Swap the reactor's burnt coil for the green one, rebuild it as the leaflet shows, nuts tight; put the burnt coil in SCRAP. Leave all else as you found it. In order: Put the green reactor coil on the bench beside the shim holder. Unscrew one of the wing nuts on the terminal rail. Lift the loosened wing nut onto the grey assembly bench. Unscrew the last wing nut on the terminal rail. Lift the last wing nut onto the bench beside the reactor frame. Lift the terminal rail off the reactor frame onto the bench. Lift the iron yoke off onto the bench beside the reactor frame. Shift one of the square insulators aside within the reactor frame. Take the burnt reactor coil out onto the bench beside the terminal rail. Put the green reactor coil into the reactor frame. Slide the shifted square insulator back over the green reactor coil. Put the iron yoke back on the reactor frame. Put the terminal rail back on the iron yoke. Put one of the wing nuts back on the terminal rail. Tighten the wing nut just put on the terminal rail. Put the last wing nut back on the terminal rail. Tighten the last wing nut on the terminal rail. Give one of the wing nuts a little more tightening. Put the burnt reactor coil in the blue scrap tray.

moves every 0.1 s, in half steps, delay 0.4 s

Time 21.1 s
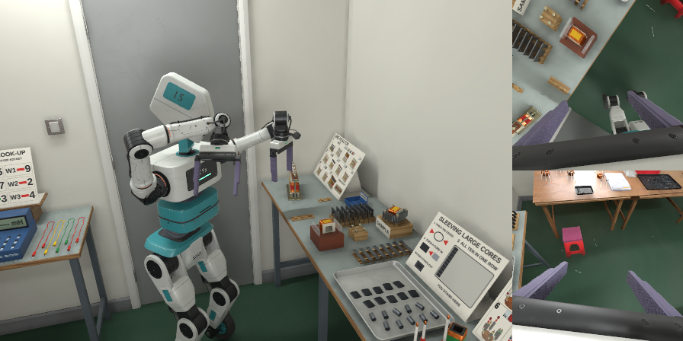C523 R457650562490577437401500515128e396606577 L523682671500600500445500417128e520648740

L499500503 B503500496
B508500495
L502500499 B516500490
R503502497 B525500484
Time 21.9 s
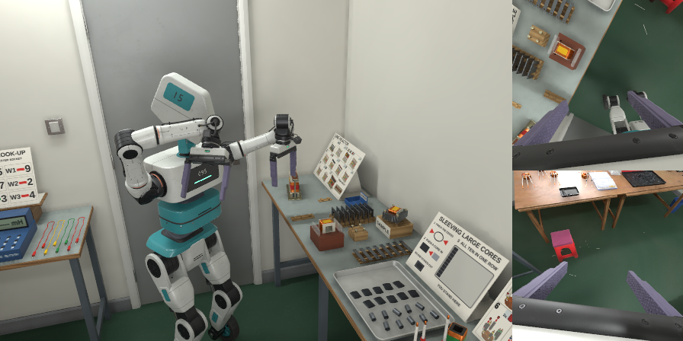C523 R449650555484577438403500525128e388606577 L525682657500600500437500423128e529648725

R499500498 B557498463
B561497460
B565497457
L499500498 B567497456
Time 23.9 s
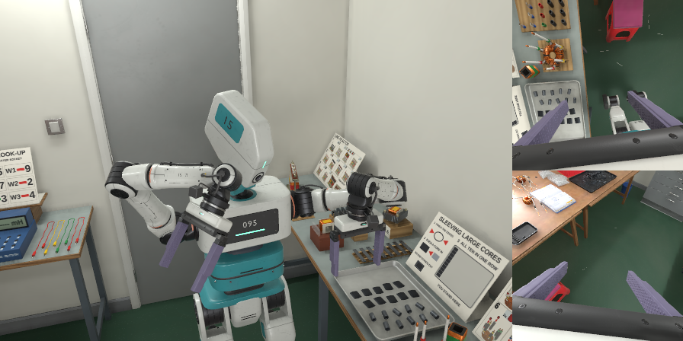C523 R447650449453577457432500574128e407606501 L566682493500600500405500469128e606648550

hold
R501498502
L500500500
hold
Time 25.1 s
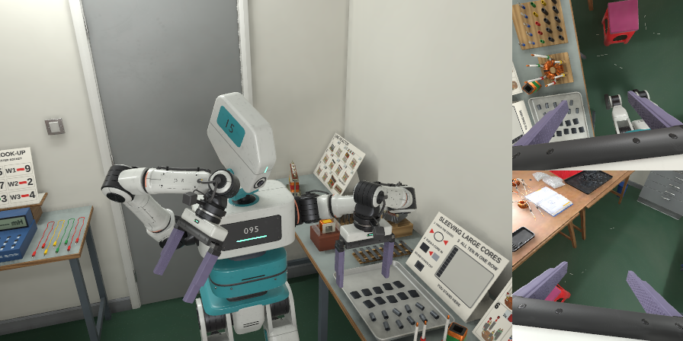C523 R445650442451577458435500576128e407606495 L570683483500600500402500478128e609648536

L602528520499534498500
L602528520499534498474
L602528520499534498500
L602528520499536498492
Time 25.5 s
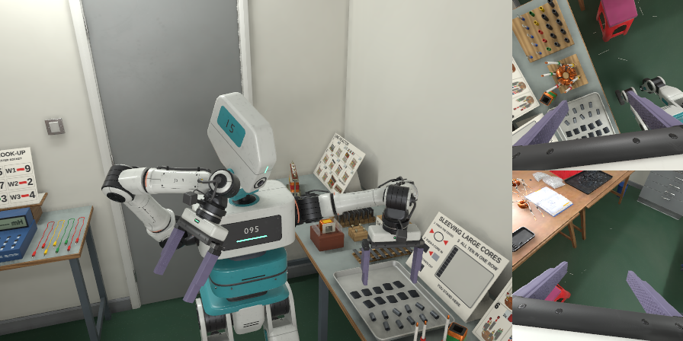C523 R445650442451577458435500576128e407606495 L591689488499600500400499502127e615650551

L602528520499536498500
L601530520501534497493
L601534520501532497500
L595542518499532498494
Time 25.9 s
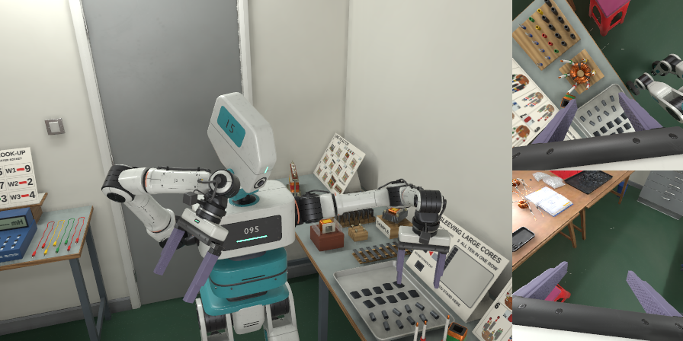C523 R445650442451577458435500576128e407606495 L613696492499600500404499527082e618656561

L584558516499530498500
L572574513499524498500e500510515
L555590508499518498500
L538598504499512498497
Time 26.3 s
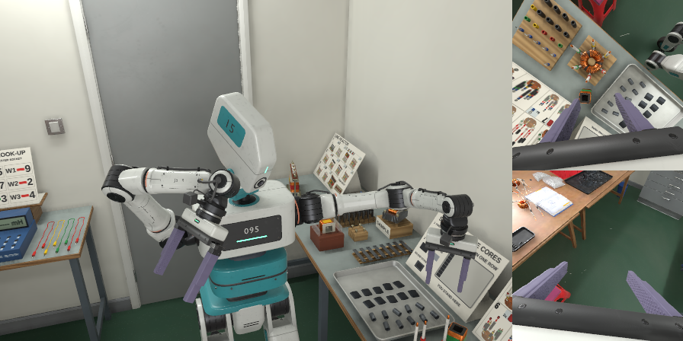C523 R445650442451577458435500576128e407606495 L635703497499600500414499551069e618660565

L522604502499508498500
L513604501
L506592500497502499500
L502572499
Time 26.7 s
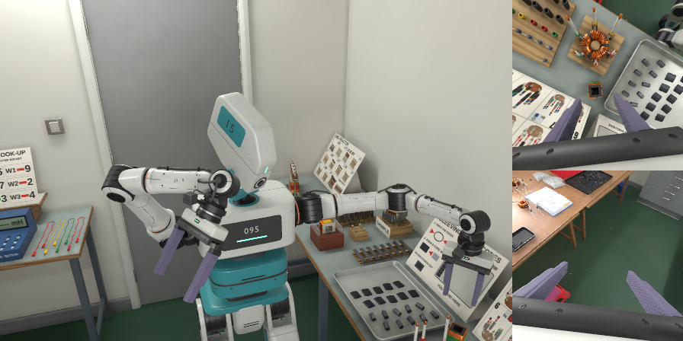C523 R445650442451577458435500576128e407606495 L649720500499600501424499564066e619663567

L500540500
L498514501
hold
hold
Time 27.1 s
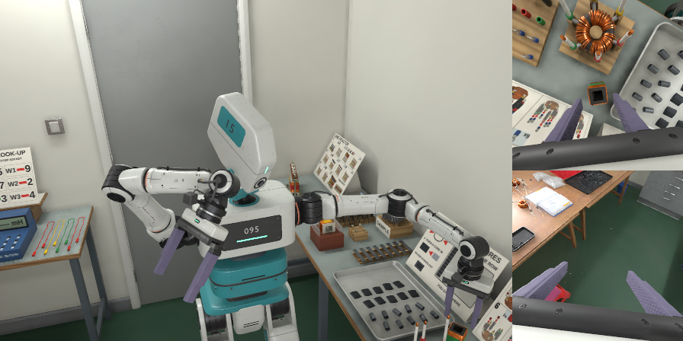C523 R445650442451577458435500576128e407606495 L652741501499600500426499567066e619668568

L500522500
L501546502
L501554502
L500546500
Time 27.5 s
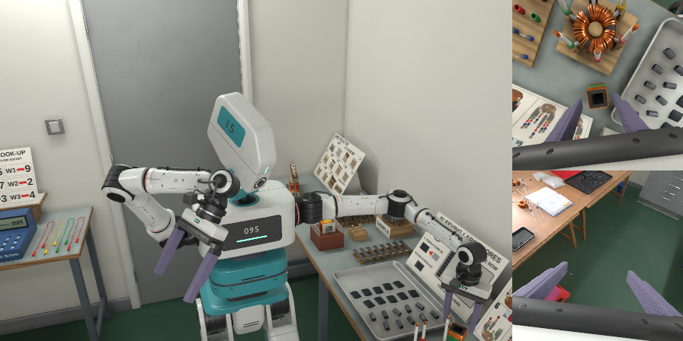C523 R445650442451577458435500576128e407606495 L651745501500600500426500567066e619669568

L499528498
hold
hold
L500498500500500500460
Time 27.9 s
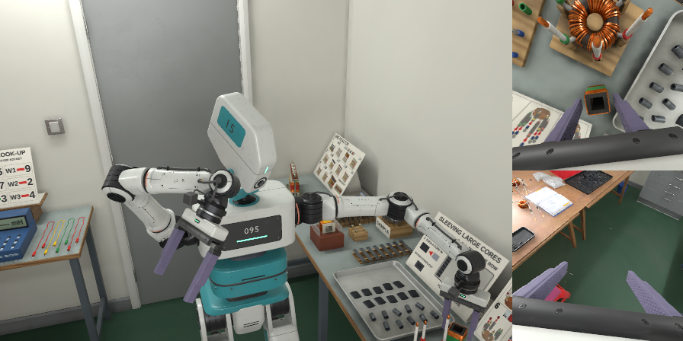C523 R445650442451577458435500576128e407606495 L652754501500600500426500567066e619670567

L500500500500500500460
L500500500500500500460
hold
L500500500500500500460
L500500500500500500490
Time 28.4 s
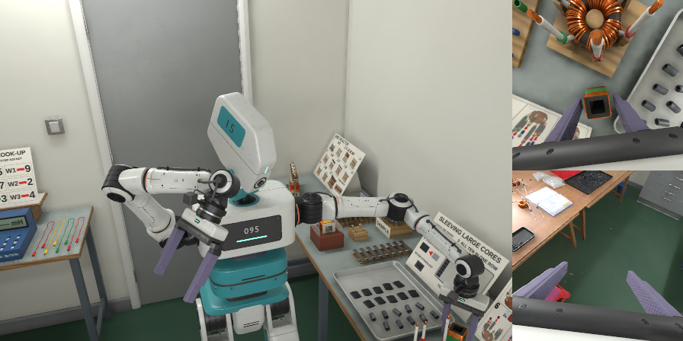C523 R445650442451577458435500576128e407606495 L651756501500600500426500567066e619671566

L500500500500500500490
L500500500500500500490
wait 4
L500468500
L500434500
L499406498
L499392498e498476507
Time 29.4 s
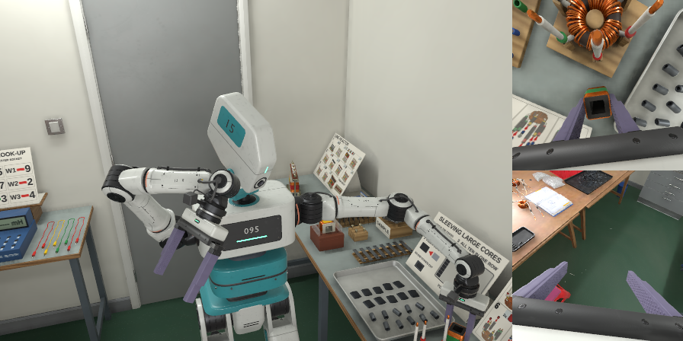C523 R445650442451577458435500576128e407606495 L651756501500600500426500567049e619671566

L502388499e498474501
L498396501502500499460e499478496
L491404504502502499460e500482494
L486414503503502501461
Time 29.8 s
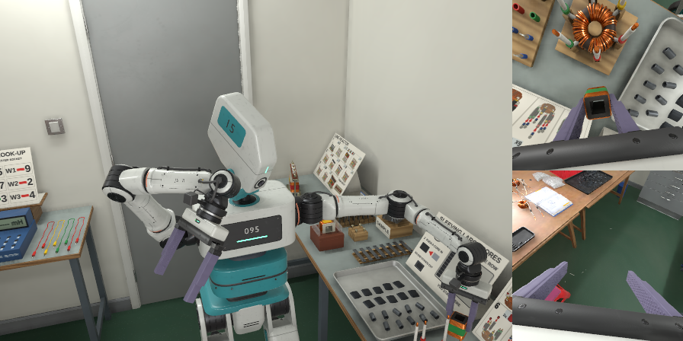C523 R445650442451577458435500576128e407606495 L651742501500600500426500567050e619669568

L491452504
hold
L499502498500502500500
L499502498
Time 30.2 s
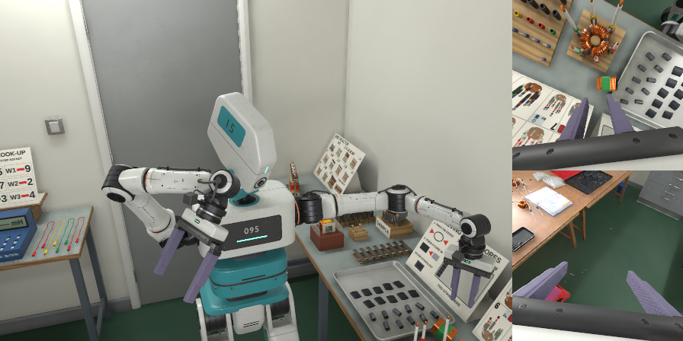C523 R445650442451577458435500576128e407606495 L650719501500600499426501567039e619664569

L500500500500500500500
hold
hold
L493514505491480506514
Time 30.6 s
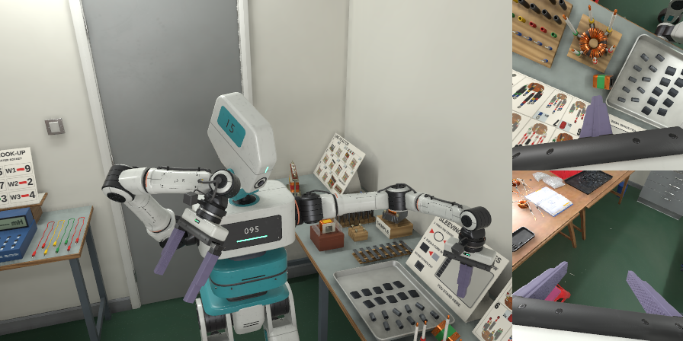C523 R445650442451577458435500576128e407606495 L650715501500600500427500568000e619663568

L487530510485458510519
L484536515481448512500
L484538513479448513529
L484536513477448511500
L484536513475446508521
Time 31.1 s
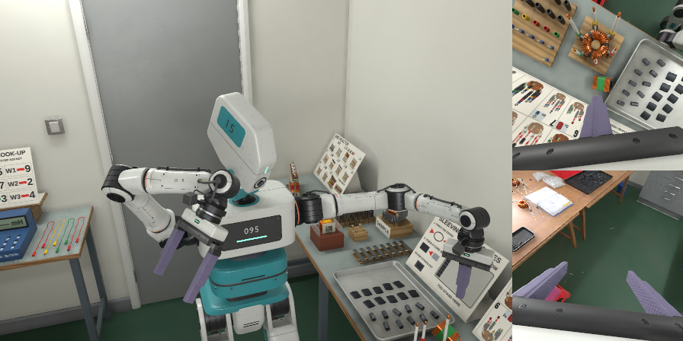C523 R445650442451577458435500576128e407606495 L649717502498600496420501560000e619664570

L484536513474446506500
L484538515475446503510
L484538515477446501500e466526576
L485536512475446497510e462526573
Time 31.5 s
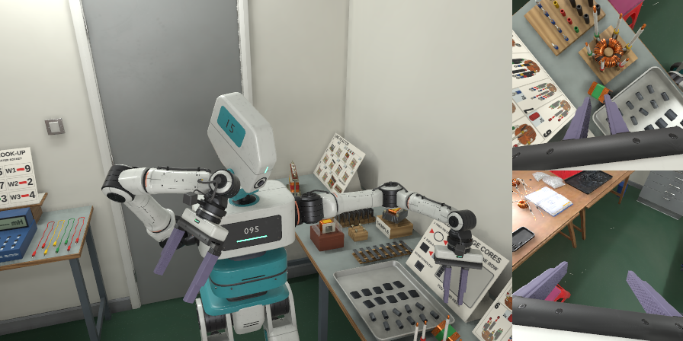C523 R445650442451577458435500576128e407606495 L645725505495597478403500524038e617669585

L485536512474446495500
L487538516478448494509
L486534514479450491500
L487530511481456490500
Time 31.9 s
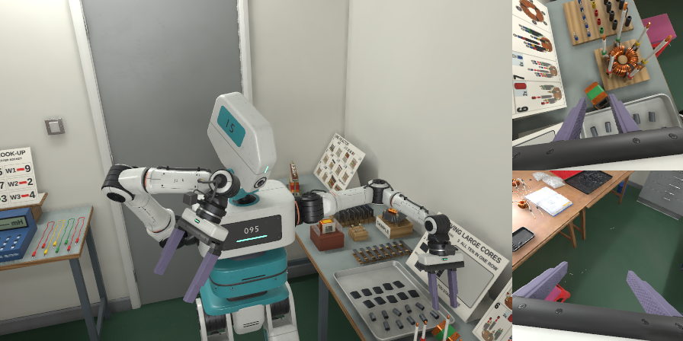C523 R445650442451577458435500576128e407606495 L642734508507592461401501483058e611673602

L491516506487474494500
L498506501496490500500
hold
hold
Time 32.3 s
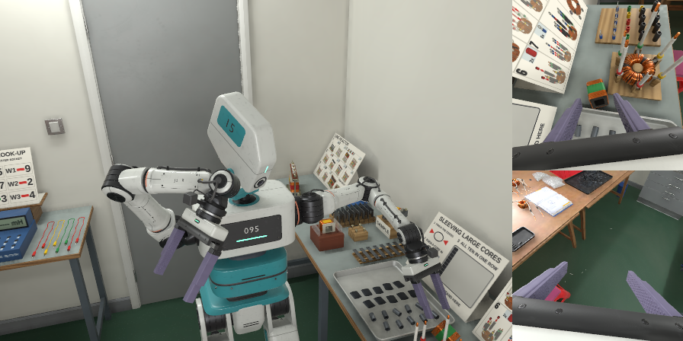C523 R445650442451577458435500576128e407606495 L638741511530583453415501447068e603676614

L507518491
L516536481e519502473
L520546475e524502467
L519544473e524502463
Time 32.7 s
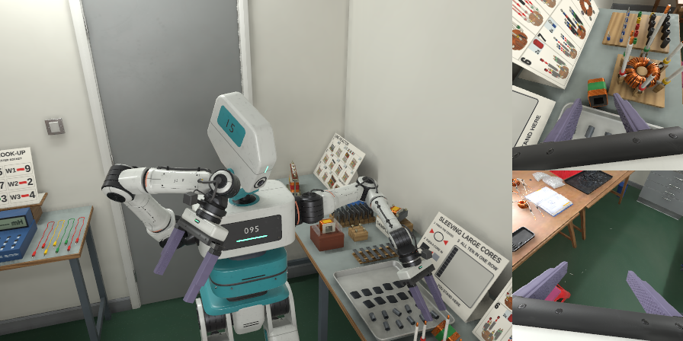C523 R445650442451577458435500576128e407606495 L638743511535581453420500440068e602676616

L518540476
L515536479
L510522487
hold
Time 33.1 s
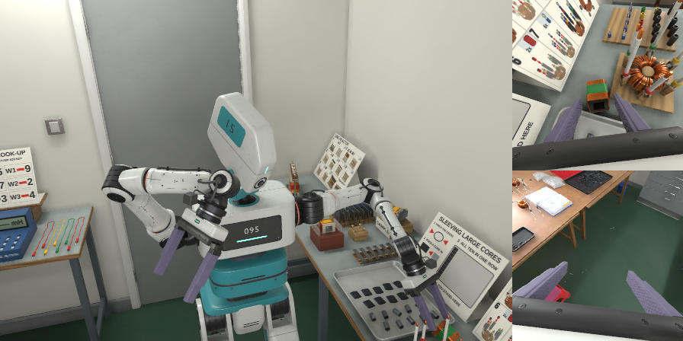C523 R445650442451577458435500576128e407606495 L641751507535581453420500440068e606676611

hold
L498500501500500500460
L500500500500500500460
L500500500500500500460
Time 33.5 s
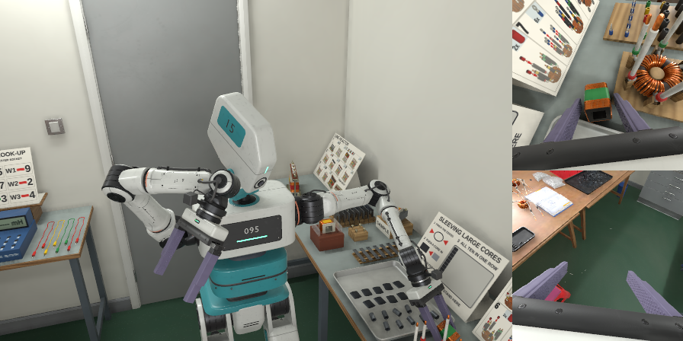C523 R445650442451577458435500576128e407606495 L644757503535581453420500440068e610676604

hold
L500500500500500500460
L500500500500500500460
L500500500500500500490
L500500500500500500490
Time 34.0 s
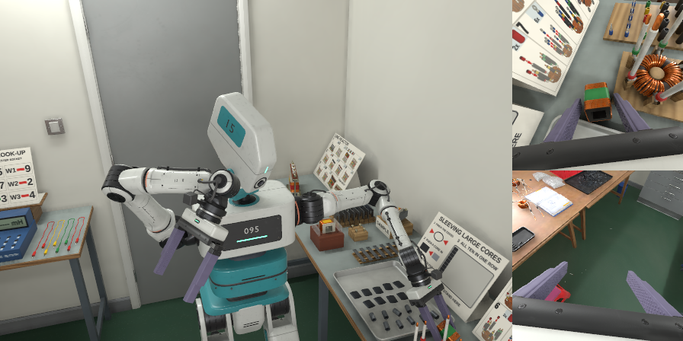C523 R445650442451577458435500576128e407606495 L644757503535581453420500440066e610676604

L500500500500500500490
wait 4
L500474504505500502500
L499444509509500507500
L498418507509500507500
L496408510511500506500
L493406509512506508500
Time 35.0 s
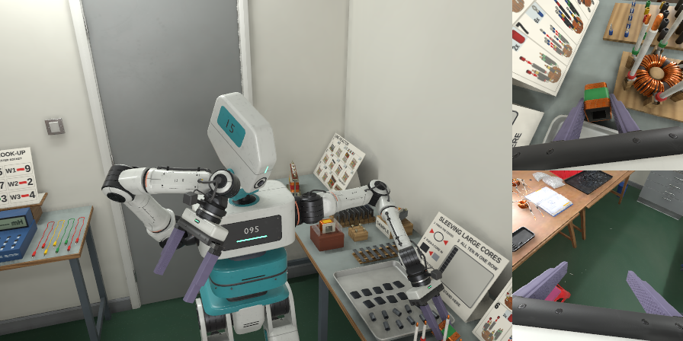C523 R445650442451577458435500576128e407606495 L644757503535581453420500440049e610676604

L488410509513514510500e504504490
L481416507514526509500e509504484
L472420505516538509500
L465428505516548507500
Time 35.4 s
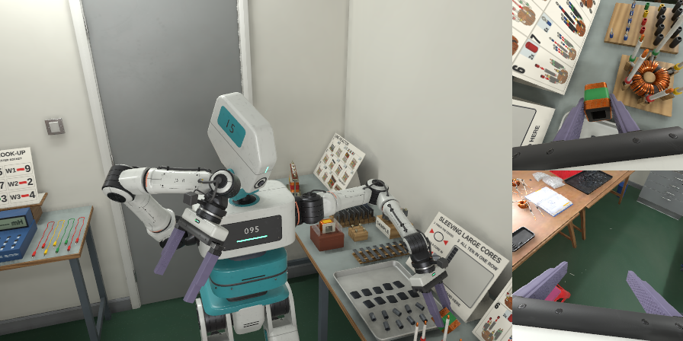C523 R445650442451577458435500576128e407606495 L643743506530587461420501440049e609675606

L465436503515552505500
L465446503514554503500
L464452501513554501500
L464456501513554499500
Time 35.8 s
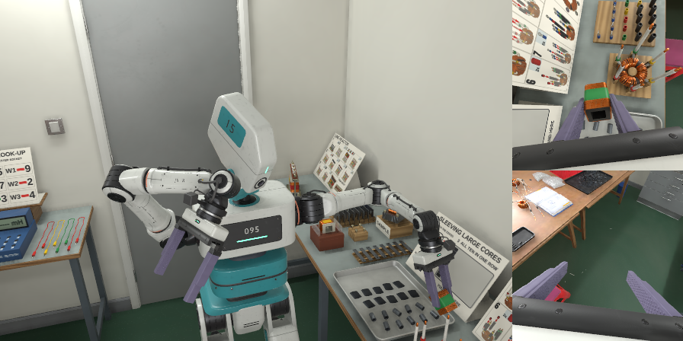C523 R445650442451577458435500576128e407606495 L639726508516593468410500456049e611675602

L466460501514554497500
L466464501514552497500
L464468501512552497500
L467468502511552496500
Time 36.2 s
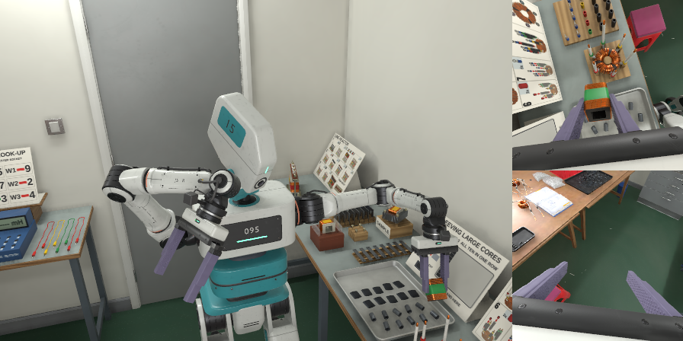C523 R445650442451577458435500576128e407606495 L631715509501597476400500494049e614672595

L467470502510554494500
L466472501510554492500
L466474501510552492500
L468474502508548493500
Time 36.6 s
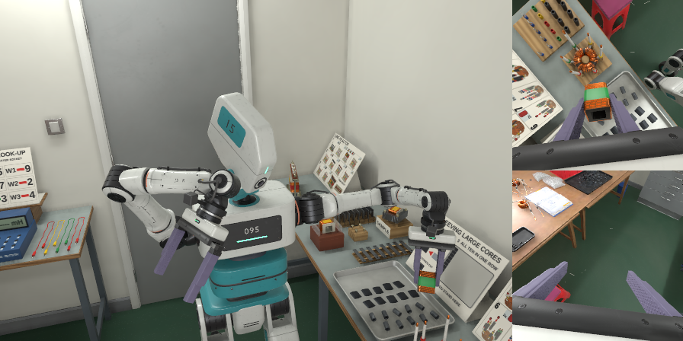C523 R445650442451577458435500576128e407606495 L624708509495599487406500534049e617669587

L473478502506542493500
L483486500503526497500
L494492500502508499500
hold
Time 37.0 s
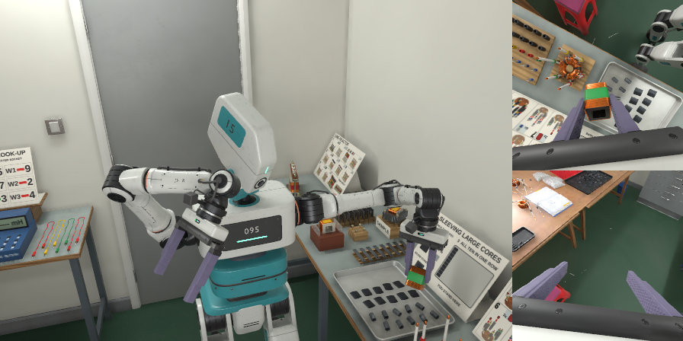C523 R445650442451577458435500576128e407606495 L617703509497600497427500569049e618666580

hold
hold
B495500500
B486500500
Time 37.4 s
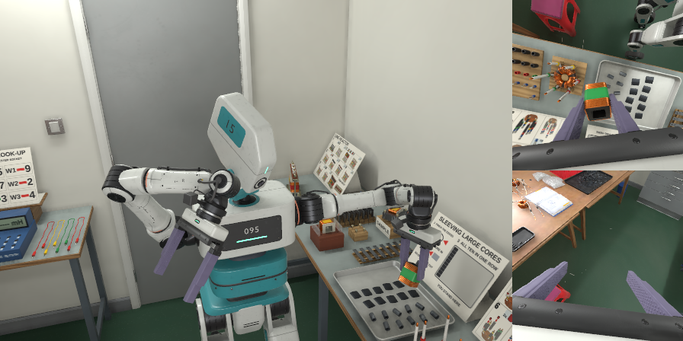C523 R445650442451577458435500576128e407606495 L613700509500600500443500582049e618665577

B475500500
B466500500
B458500501
B450500501
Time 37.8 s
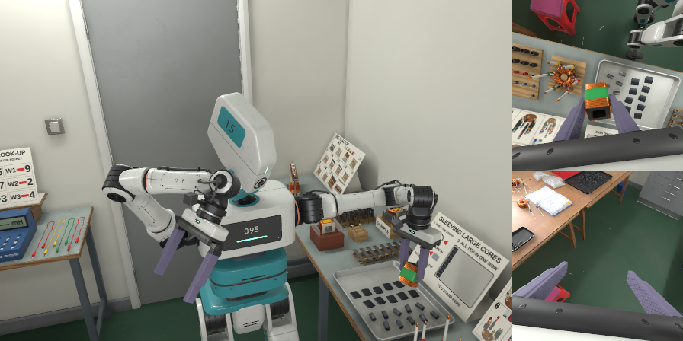C523 R445650443451577459435500576128e407606496 L613700510500600500442500582049e618665578

B443500501
B438500500
B435500500
B433500501
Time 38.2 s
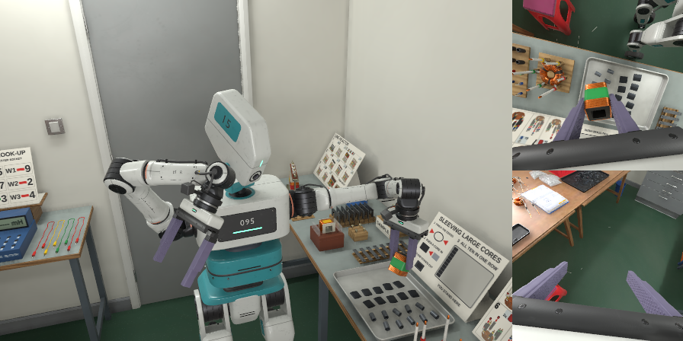C523 R441650458451577459435500576128e404606509 L609700526500600500442500582049e615665591

B432500501
B433500501
B436500501
B439500501
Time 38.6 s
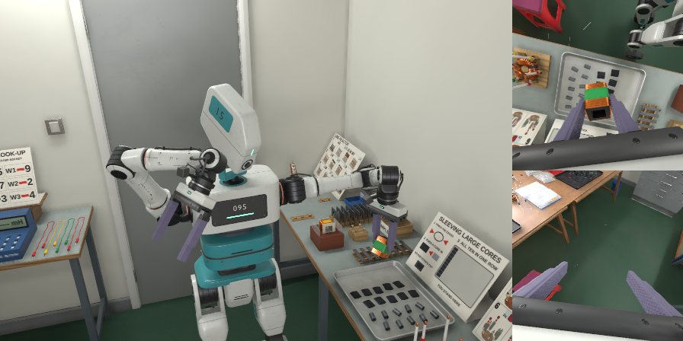C523 R433650485451577458435500576128e397606534 L601700553500600500442500582049e607665617

B444500500
B451500500
B459500500
B467500501
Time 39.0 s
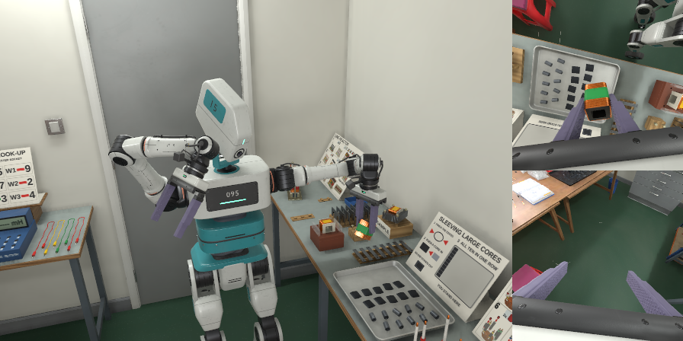C523 R426650513451577458435500576128e389606562 L593700581500600500442500581049e599665646

B476500501
B486500500
B495500501
B500500506
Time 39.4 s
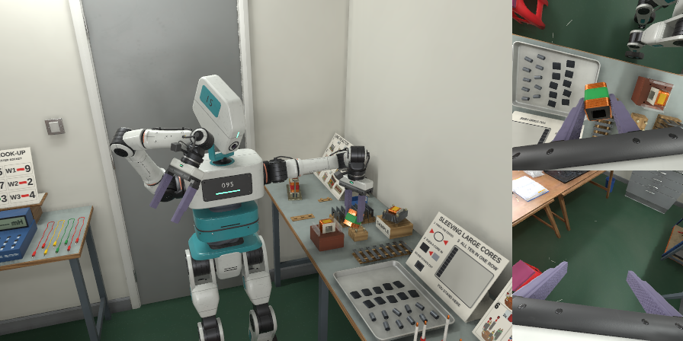C523 R420650533451577458435500576128e383606583 L588700601500600500442500581049e593665667

B501500516
B500500526
R501498502 B499500536
L501496502 B499500545
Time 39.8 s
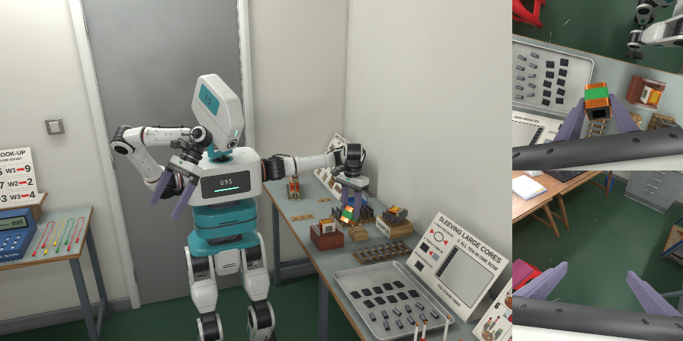C523 R420650538452577458434500575128e381606590 L587700607500600500442500581049e591665674

L501496502 B499500553
R501500502 B500500560
R501500502 L499496503 B500500566
B500500572
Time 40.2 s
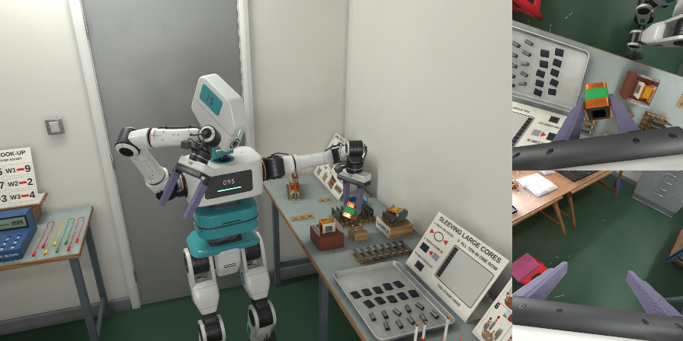C523 R431650535455577454428500569128e387606585 L591700618500600500435500576049e590665684

R500500500 B500500576
B500500578
B500500579
L498496501 B500500580
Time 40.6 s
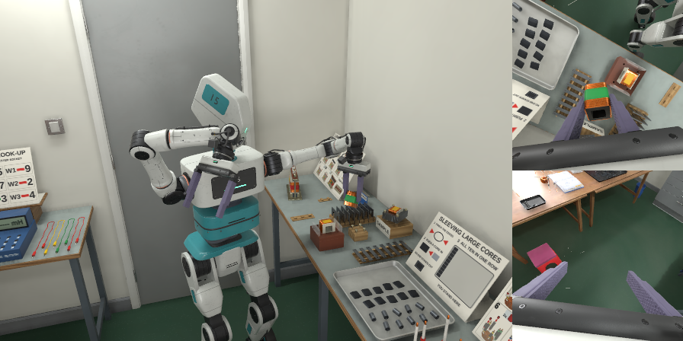C523 R455650533465577446416500555128e401606574 L596700645500600500422500562049e584665708

B500500579
B500500576
B500500572
B500500567
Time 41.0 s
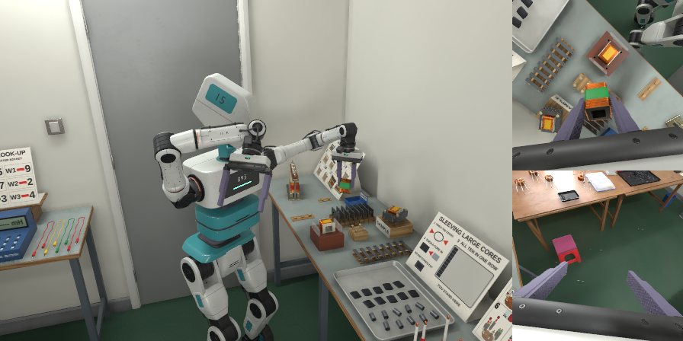C523 R485650537478577440406500533128e423606564 L596700680500600500409500542049e568665737

B500500562
B500500555
B500500546
L501494497 B500500537
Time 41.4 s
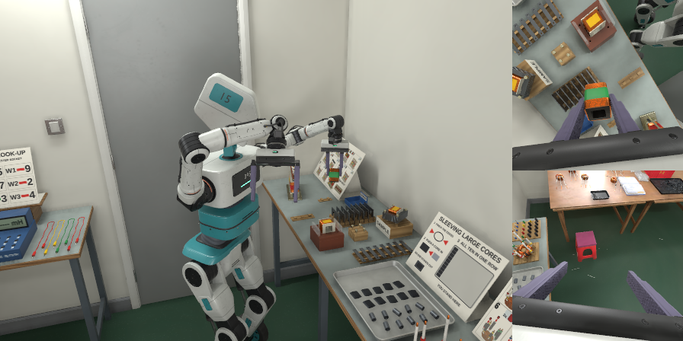C523 R512650547493577436401500511128e446606560 L587700712500600500402500520049e547665762

R497500497 B500500528
B500500518
L499496498 B500500508
L500496496
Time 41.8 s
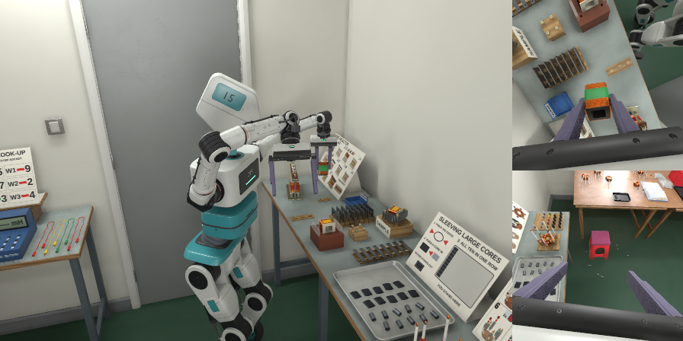C523 R529650558503577436400500495128e463606560 L577700732500600500400500504049e529665776

hold
R499500498
hold
hold
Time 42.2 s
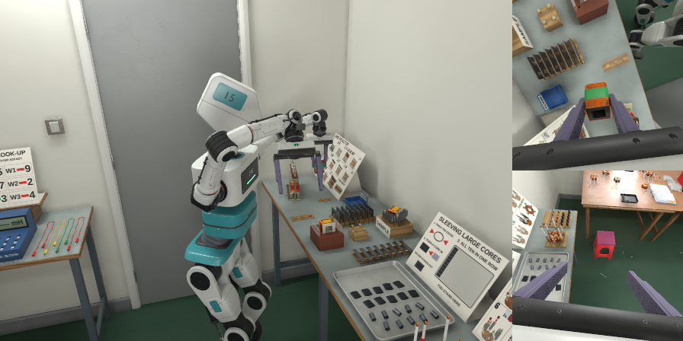C523 R533650561506577436400500491128e468606561 L574700737500600500400500500049e522665780

hold
L501520497509500501500
L502548495519500499500
L505568491525502499500
L505578491528502500500
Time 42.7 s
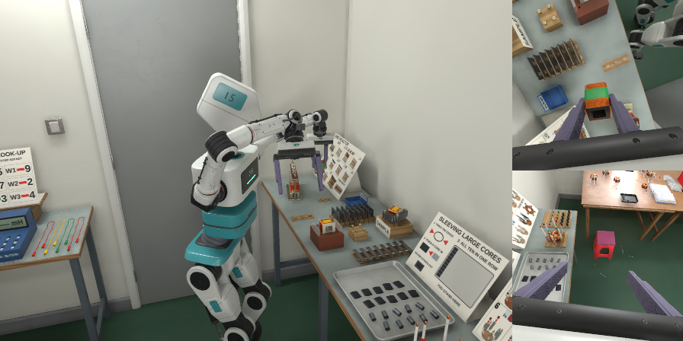C523 R533650561506577436400500491128e468606560 L574700737500600500400500500049e522665780

L506582493530502501500
L506582493530502501500
L505582491530500499500
L505582491530500499500e545512463
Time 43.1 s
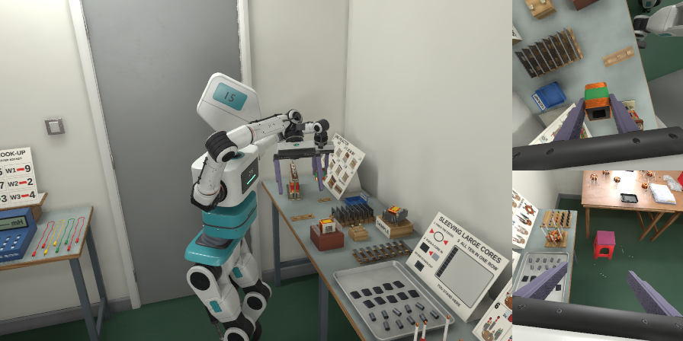C523 R533650561506577436400500491128e468606561 L575712736500599515400500501049e525665779

L503578492525502499500e544512463
L504572494519502499500
L501564497511500500500
L501558497506500500500
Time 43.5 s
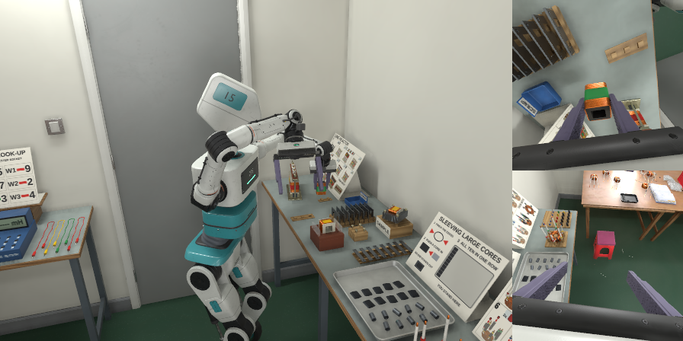C523 R533650561506577436400500491128e468606561 L577731734500593537400500501049e533668773

L499548498
L499538498
L499522498
L499510498
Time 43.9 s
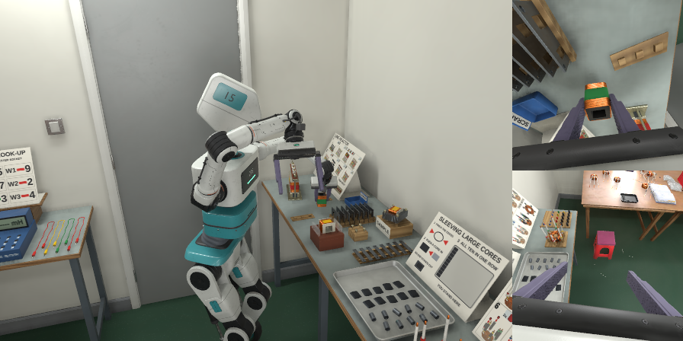C523 R533650561506577436400500491128e468606560 L577748734501587549400500502049e541672766

hold
L500500500500500500517
hold
hold
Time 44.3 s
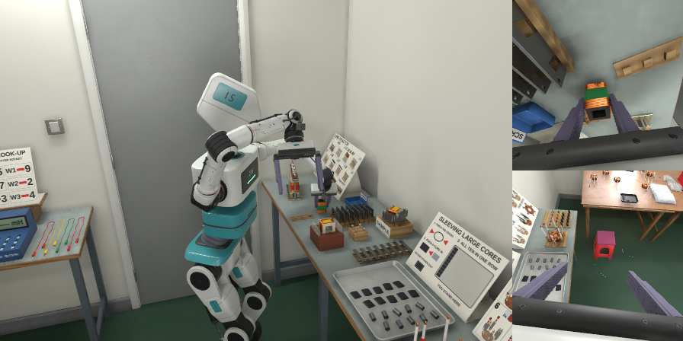C523 R533650561506577436400500491128e468606560 L578755734501587549400500502049e543675764

hold
hold
hold
hold
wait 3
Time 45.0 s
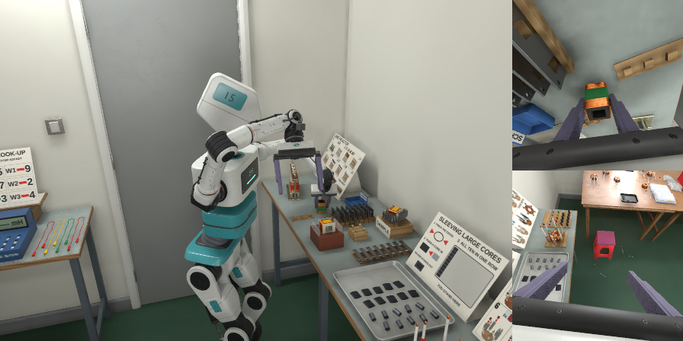C523 R533650561506577436400500491128e468606561 L578756734501587549400500502049e543675764

hold
hold
L500472500496500501500
L498442501492500501500
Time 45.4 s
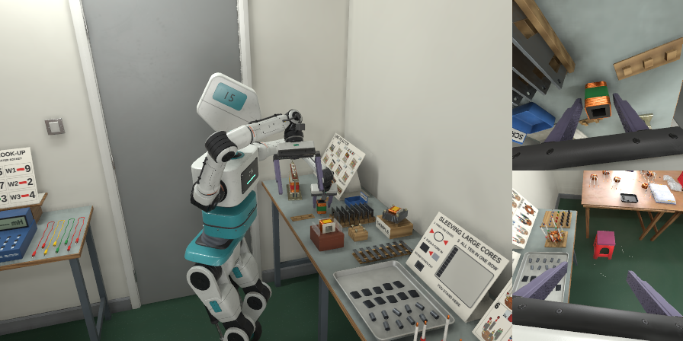C523 R533650561506577436400500491128e468606561 L578756734501587549400500502066e543675764

L496424506489500500500
L488420513485500500494
L477420529479500502500
L466424544475498501489
L459428553473498502500
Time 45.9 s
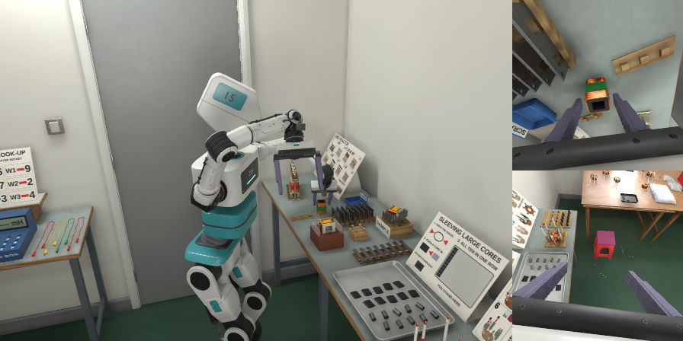C523 R533650561506577436400500491128e468606561 L578750734501588547400500502066e541673766

L457432556473500502494
L454444559475500501500
L450458563477500503494
L447474568481500501500e403524521
